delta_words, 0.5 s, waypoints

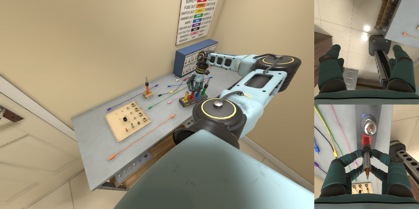R 245 485 550, -9 99 -5, 47 -1 -88, 16, tips 18 -16 130, 19 17 131, -19 5 126, -19 -5 126. L -433 291 -79, 0 100 0, 62 0 78, 112, tips 19 66 131, 19 -66 131, -19 -66 131, -19 66 131. Base. Head -52 50. Camera 618, 0 76 65, 100 0 0

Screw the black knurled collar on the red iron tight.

R right 1 away 18 cw 62 close 15t500519492i500471485m500485492r500515492 L right 0 B500500500 E501500
